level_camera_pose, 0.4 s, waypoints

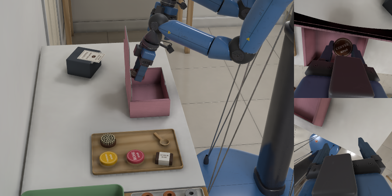R 65 915 1751, -26 93 -24, -68 0 73, 94. L -21 961 1499, -33 94 -4, -10 1 100, 58. Base. Camera 1072, 1 58 81, 100 -2 0
R516729688474593476432500573094 L495740625467594496490501600058 B500500500

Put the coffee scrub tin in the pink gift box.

L494740630467594496490500600044
